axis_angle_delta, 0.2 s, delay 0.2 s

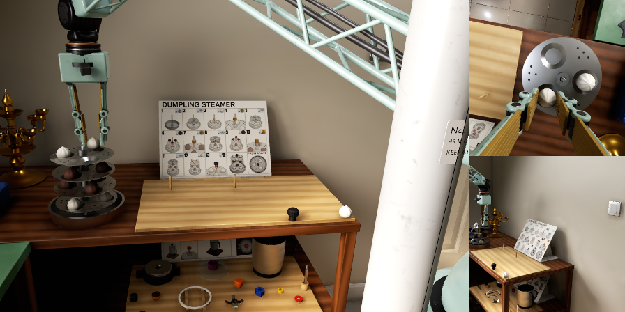R 855 623 225, -1 -1 -100, -4 100 -1, 36. Camera -272 401 546, 93 -16 -32, -16 -99 3

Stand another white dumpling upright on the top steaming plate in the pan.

position: 0.1 0.0 -1.3; rotation: 0.94 -0.35 -0.05 0.9; gripper: 3.1
